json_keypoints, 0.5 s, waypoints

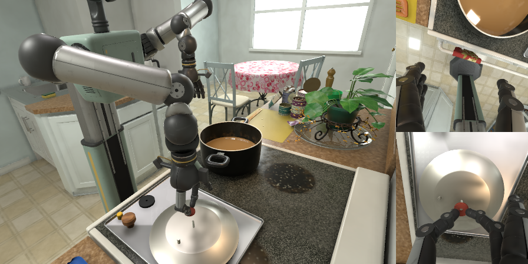R 618 -380 104, 0 0 -100, 0 100 0, 10, tips 0 -14 145, 23 87 141, 0 14 146, -23 87 141. L 400 94 219, 0 0 -100, 0 -100 0, 126, tips 0 76 145, 23 -74 147, 0 -74 147, -23 -74 147. Base. Camera 850 -762 550, -40 80 -45, 91 42 -6
{"right": {"points": [617.4, -380.8, 224.4, 617.6, -395.3, 104.3, 617.6, -365.6, 104.4], "thumb": [0.0, -13.5, 145.0], "index": [23.0, 86.7, 141.4], "middle": [0.0, 13.8, 146.2], "ring": [-23.0, 86.7, 141.4]}, "left": {"points": [400.6, 93.5, 339.4, 400.4, 20.6, 219.3, 400.3, 166.7, 219.5], "thumb": [0.0, 75.7, 144.9], "index": [23.0, -74.1, 146.5], "middle": [0.0, -74.1, 146.5], "ring": [-23.0, -74.1, 146.5]}, "base": [0.0, 0.0, 0.000]}

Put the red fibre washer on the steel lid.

{"right": {"points": [618.7, -380.6, 216.7, 619.4, -390.5, 96.7, 619.4, -370.5, 96.7], "thumb": [0.0, -5.6, 142.0], "index": [23.0, 86.6, 141.5], "middle": [0.0, 2.2, 141.6], "ring": [-23.0, 86.6, 141.5]}, "left": {"points": [400.1, 93.6, 339.7, 399.8, 20.6, 219.7, 399.8, 166.7, 219.7]}, "base": [0.0, 0.1, 0.000]}
